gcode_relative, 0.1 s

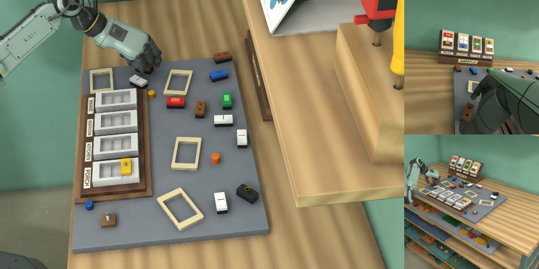R 625 224 57, 24 29 -93, 77 -64 0, 36, tips 20 18 149, 20 94 150, 8 52 90, -13 48 80. Camera 460 -1171 1071, 16 72 -68, 96 -26 -5

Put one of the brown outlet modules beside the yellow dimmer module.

G91 G1 X0.0 Y0.1 Z-3.3 A0.0 B0.0 C0.0 S35.5
M100 (thumb) -0.2 1.0 -0.1
